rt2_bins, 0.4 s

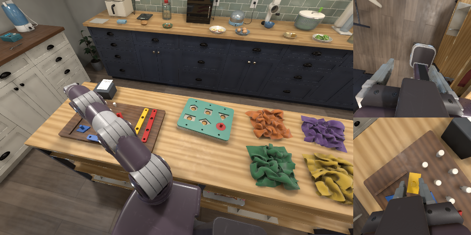R 626 -528 94, 36 -19 -91, -44 -90 1, 36. L 317 231 186, 0 0 -100, 0 -100 0, 94. Base. Head -78 51. Camera -42 -75 752, 13 -61 -78, -98 -21 0

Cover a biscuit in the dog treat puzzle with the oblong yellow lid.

0 127 128 124 128 128 128 159 128 128 128 128 128 128 0 128 128 128 128 128
